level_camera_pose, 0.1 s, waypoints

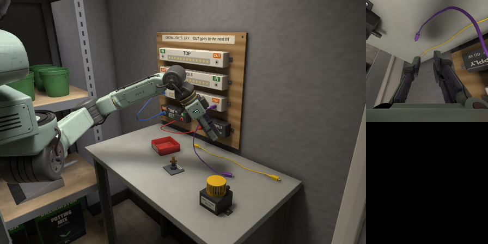R 100 365 843, 53 85 2, -4 0 100, 28. Base. Camera 1323, -1 35 94, 100 2 0
R525591461553585502496500600028 B500500500

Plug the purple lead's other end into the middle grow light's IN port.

R532604454554583485527501596028
